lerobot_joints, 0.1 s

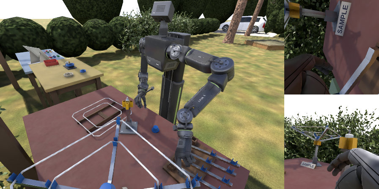R joints 3 1 -59 102 -18 -23 56, 352 230 117, 18 78 -61, 80 25 55, 40, tips 12 13 104, 20 65 105, 5 65 105, -8 34 56, -17 33 50. L joints 26 92 -61 92 22 -43 49, 399 672 114, -15 62 -77, -97 -24 0, 78, tips 13 6 105, 20 -85 105, 5 -84 105, -8 -34 56, -18 -33 50. Torso joints 712. Base. Camera 719 837 641, -44 -74 -52, -86 50 1
{"right_j1.pos": 2.9, "right_j2.pos": 0.6, "right_j3.pos": -58.7, "right_j4.pos": 102.2, "right_j5.pos": -18.1, "right_j6.pos": -23.3, "right_j7.pos": 56.1, "right_grip.pos": 49, "right_thumb_x.pos": 12.5, "right_thumb_y.pos": 13.0, "right_thumb_z.pos": 104.2, "right_index_x.pos": 19.8, "right_index_y.pos": 65.4, "right_index_z.pos": 105.1, "right_middle_x.pos": 5.1, "right_middle_y.pos": 65.4, "right_middle_z.pos": 104.8, "right_ring_x.pos": -8.2, "right_ring_y.pos": 33.8, "right_ring_z.pos": 55.6, "right_little_x.pos": -17.5, "right_little_y.pos": 33.2, "right_little_z.pos": 49.8, "left_j1.pos": 26.3, "left_j2.pos": 92.2, "left_j3.pos": -61.1, "left_j4.pos": 91.7, "left_j5.pos": 21.7, "left_j6.pos": -42.9, "left_j7.pos": 49.2, "left_grip.pos": 97, "left_thumb_x.pos": 12.5, "left_thumb_y.pos": 5.9, "left_thumb_z.pos": 104.6, "left_index_x.pos": 19.7, "left_index_y.pos": -84.7, "left_index_z.pos": 105.4, "left_middle_x.pos": 5.4, "left_middle_y.pos": -84.4, "left_middle_z.pos": 105.4, "left_ring_x.pos": -8.2, "left_ring_y.pos": -33.8, "left_ring_z.pos": 55.6, "left_little_x.pos": -18.0, "left_little_y.pos": -32.8, "left_little_z.pos": 50.2, "t1.pos": 711.8, "forward.pos": 0.0, "left.pos": 0.0, "turn_left.pos": 0.0}

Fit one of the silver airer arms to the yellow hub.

{"right_j1.pos": 2.9, "right_j2.pos": 0.6, "right_j3.pos": -58.8, "right_j4.pos": 102.2, "right_j5.pos": -18.1, "right_j6.pos": -23.4, "right_j7.pos": 56.0, "right_grip.pos": 50, "right_thumb_x.pos": 12.6, "right_thumb_y.pos": 12.2, "right_thumb_z.pos": 104.5, "right_index_x.pos": 19.7, "right_index_y.pos": 65.4, "right_index_z.pos": 105.4, "right_middle_x.pos": 5.2, "right_middle_y.pos": 65.8, "right_middle_z.pos": 105.4, "right_ring_x.pos": -8.3, "right_ring_y.pos": 33.8, "right_ring_z.pos": 55.9, "right_little_x.pos": -18.1, "right_little_y.pos": 33.1, "right_little_z.pos": 49.4, "left_j1.pos": 26.2, "left_j2.pos": 91.8, "left_j3.pos": -61.3, "left_j4.pos": 90.8, "left_j5.pos": 21.5, "left_j6.pos": -42.3, "left_j7.pos": 49.2, "left_grip.pos": 95, "left_thumb_x.pos": 12.5, "left_thumb_y.pos": 3.5, "left_thumb_z.pos": 104.7, "left_index_x.pos": 19.7, "left_index_y.pos": -82.2, "left_index_z.pos": 105.4, "left_middle_x.pos": 5.4, "left_middle_y.pos": -82.0, "left_middle_z.pos": 105.4, "left_ring_x.pos": -8.2, "left_ring_y.pos": -33.8, "left_ring_z.pos": 55.0, "left_little_x.pos": -18.0, "left_little_y.pos": -32.8, "left_little_z.pos": 49.6, "t1.pos": 711.8, "forward.pos": 0.0, "left.pos": 0.0, "turn_left.pos": 0.0}
